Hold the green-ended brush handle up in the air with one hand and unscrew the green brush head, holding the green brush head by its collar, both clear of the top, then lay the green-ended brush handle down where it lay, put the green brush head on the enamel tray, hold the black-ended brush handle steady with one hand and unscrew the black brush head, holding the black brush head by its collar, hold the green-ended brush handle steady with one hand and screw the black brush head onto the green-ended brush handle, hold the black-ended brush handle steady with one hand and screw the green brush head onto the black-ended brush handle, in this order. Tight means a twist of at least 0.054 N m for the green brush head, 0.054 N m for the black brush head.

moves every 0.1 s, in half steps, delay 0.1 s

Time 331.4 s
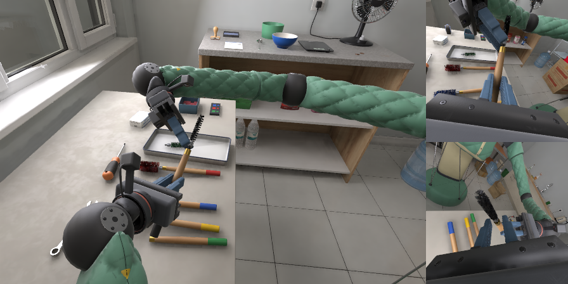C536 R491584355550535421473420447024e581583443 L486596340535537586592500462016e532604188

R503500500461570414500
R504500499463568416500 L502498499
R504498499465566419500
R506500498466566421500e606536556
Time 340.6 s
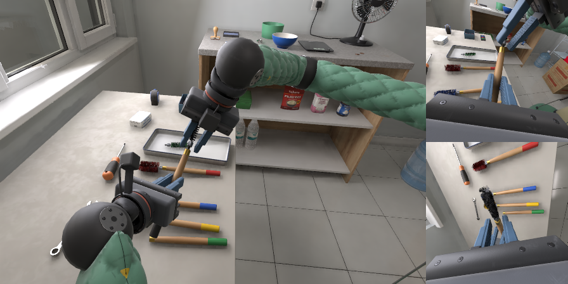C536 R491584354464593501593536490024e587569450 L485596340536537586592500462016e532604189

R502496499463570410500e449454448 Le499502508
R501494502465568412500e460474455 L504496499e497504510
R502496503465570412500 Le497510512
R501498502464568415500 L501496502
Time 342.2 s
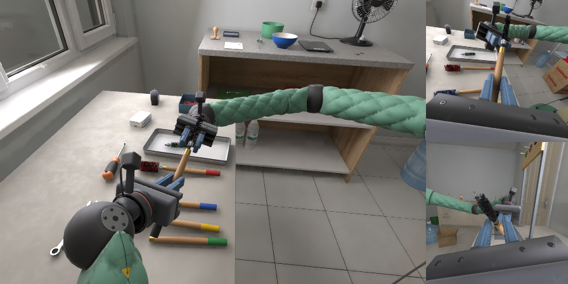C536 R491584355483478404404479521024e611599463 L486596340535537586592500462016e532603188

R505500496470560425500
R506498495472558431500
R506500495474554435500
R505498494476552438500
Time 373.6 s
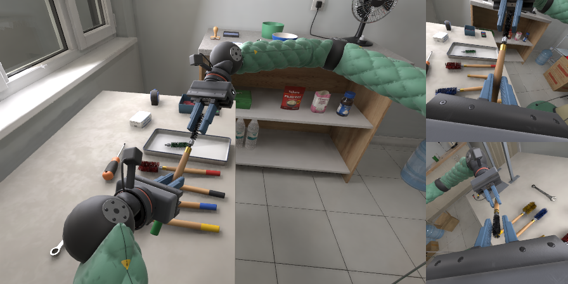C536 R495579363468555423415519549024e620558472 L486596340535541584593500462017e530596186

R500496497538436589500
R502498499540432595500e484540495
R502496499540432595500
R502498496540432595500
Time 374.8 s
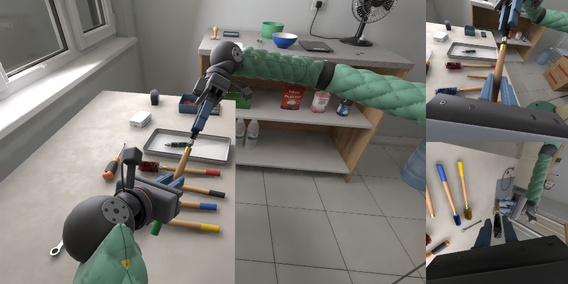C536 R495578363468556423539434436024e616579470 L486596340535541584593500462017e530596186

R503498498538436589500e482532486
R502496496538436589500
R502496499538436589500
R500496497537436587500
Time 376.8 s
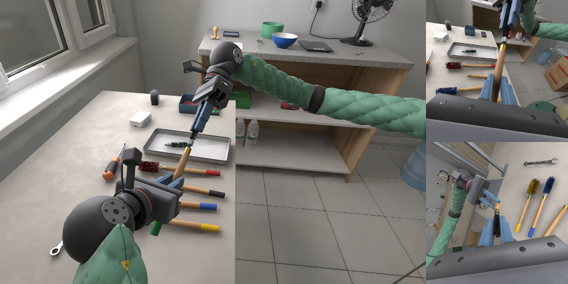C536 R495578363468556423453561564014e611600463 L485596340534541585593500462017e530596186

R502496496485526463500
R502496496469552428500
R502496496462564411500
R503498498463564413500e499478506
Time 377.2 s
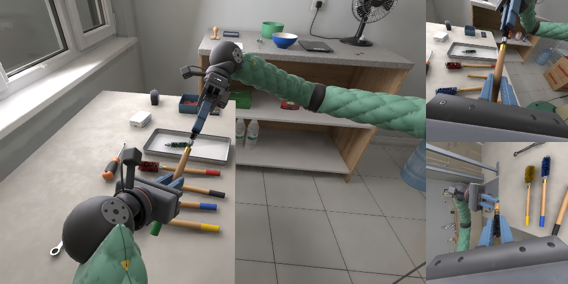C536 R495578363468556423491579561014e612599464 L486596340534541584593500462017e530596186

R502498499462564411500
R500498497463564413500
R500496497463564413500
R502496496462566411500
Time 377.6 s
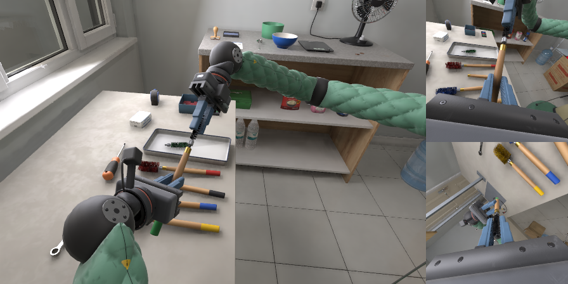C536 R495578363468556423564572526014e613594466 L486596340534541584593500462017e530595186

R502496496463564413500e498476504
R502498496462564411500
R500496497462564411500
R500498497462564411500
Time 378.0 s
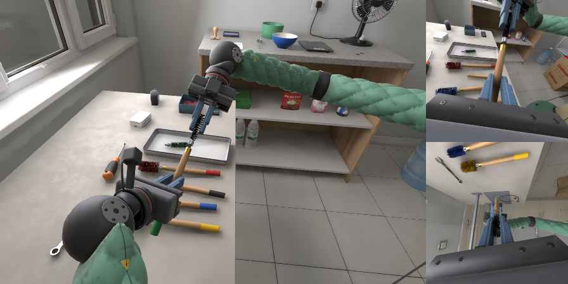C536 R495578363469556423595518474014e614588468 L486596340535541584593500462017e530595186

R502496496462566411500
R502498496462566411500e501476504
R502496496462566411500
R500496497462566411500
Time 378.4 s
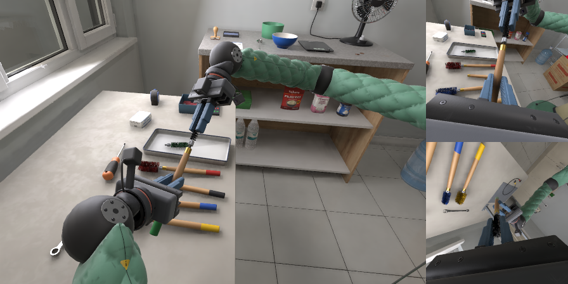C536 R495579363468555423563452439014e616582469 L486596340535541584592500462017e530595186

R502496496463564413500
R500498497462566411500e496470501
R502498496463564413500
R503496498463564413500
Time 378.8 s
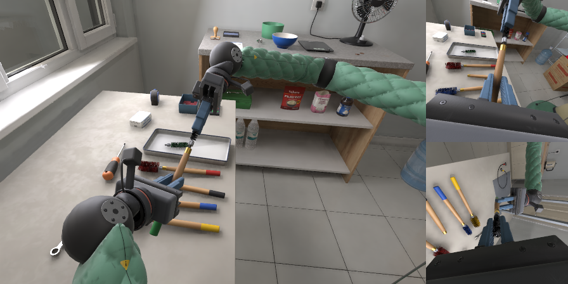C536 R495579363468555423490417445014e617576471 L486596340535541584592500462017e530596186

R502496496463564413500
R500496497462564411500
R500496497461566410500
R502496496461568407500
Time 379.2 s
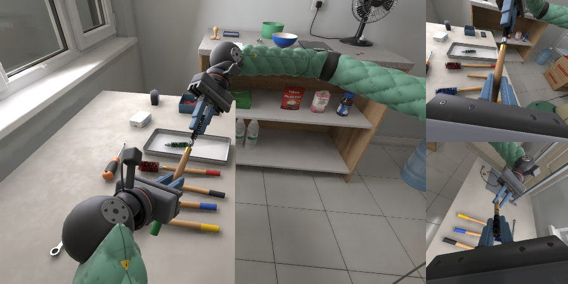C536 R495579363468555423423438487014e618569472 L486595340535541584593500462017e530596186

R502496496462568409500e495464496
R502496496461566410500
R500496497461564414510
R500498497476542443500
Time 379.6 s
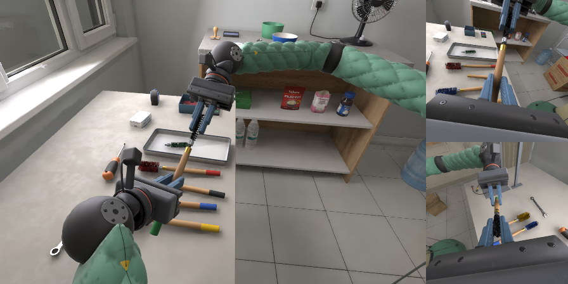C536 R495579363468556423408501539014e619561472 L486595340535541584593500462017e530596186

hold
hold
R502496499503496508500
R503496498516472538500
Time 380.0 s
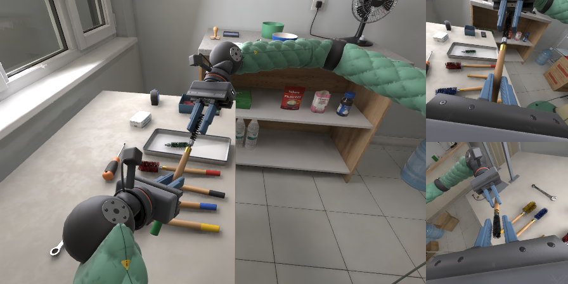C536 R495579363468556424416520550024e619558472 L486596340535541584593500462017e530596186

R503496498531448572500
R500498497538434589500e482540493
R500496497539434590500
R502496496540432595500
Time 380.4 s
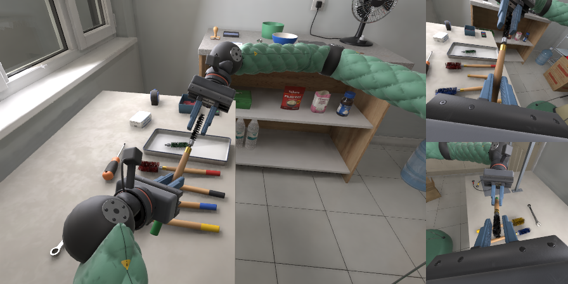C536 R495579363468556423407466514024e619563472 L486595340535541584593500462017e530596186

R503498498539434593500
R503498498539436590500
R502496496539436590500
R502496496538434589500e482534489
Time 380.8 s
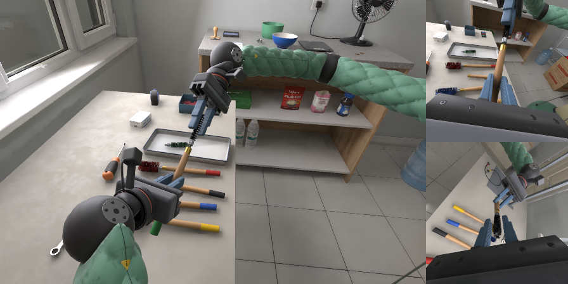C536 R495579363468556423453420462024e618571471 L486596340535541584593500462017e530596186

R500496497538434589500
R502496499537436587500
R502498499538436589500
R500498497538436591500
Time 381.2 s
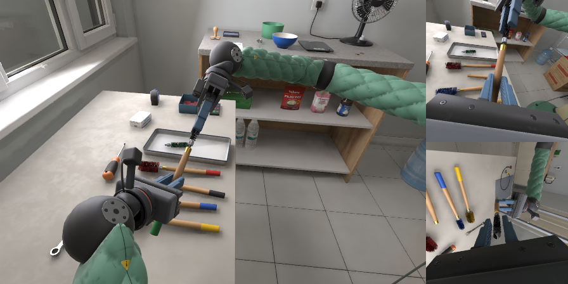C536 R495579363468556423530429436024e616577470 L486596340535541584593500462017e530596186

R502498496538436589500
R502498496537436587500e482532486
R502496496537436587500
R502496499538436589500
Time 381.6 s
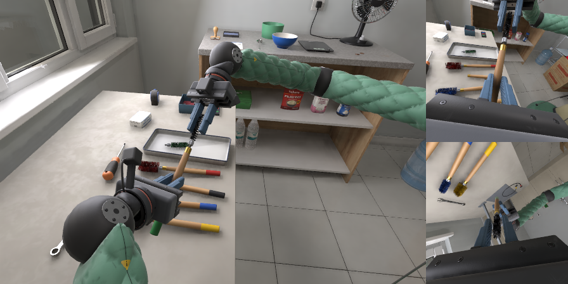C536 R495579363468555423587484453024e615584469 L486596340535541584593500462017e530596186

R502496499538436589500
R502496496538436589500e485528486
R502498496537436587500
R503496498537436587500
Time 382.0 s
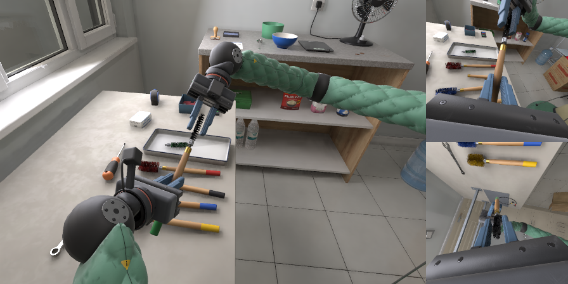C536 R495579363468556423586550501024e614590467 L486596340535541584593500462017e530596186

R502498499538436589500
R500496497538436589500
R502496496538436589500
R502496496538436589500e487526485
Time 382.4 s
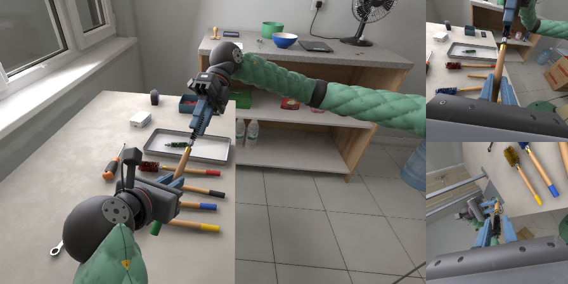C536 R495578363468556423529583548024e613595465 L486596340535541584593500462017e530596186

R502498499538436589500
R502498499535442581486
R500496497524462552500
R502496496510484520500
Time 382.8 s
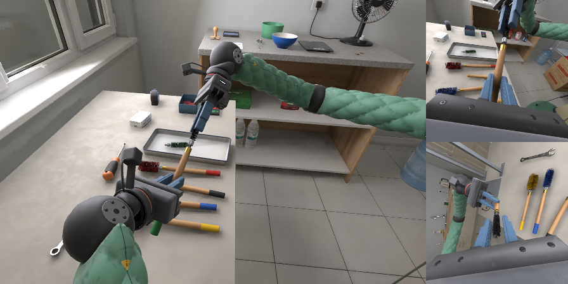C536 R495579363468556423458564564024e612600463 L486595340535541584593500462017e530596186

hold
R503496498500500500500
hold
R502496499500500500495
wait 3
